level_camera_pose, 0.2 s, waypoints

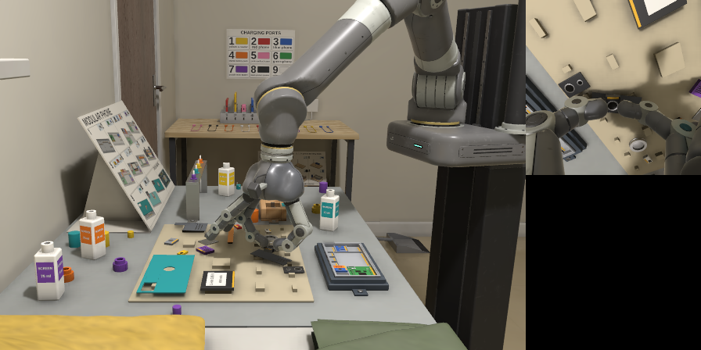R 20 367 968, -4 100 3, -89 -5 46, 11, tips 0 -19 158, 30 118 162, 0 15 160, -30 118 162. Camera 407, 0 23 97, 100 -2 0
R505592492496600503411495546011t500500500i500500500m500500500r500500500

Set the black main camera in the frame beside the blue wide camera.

R512592488495600501400495506008t500501500m500498499
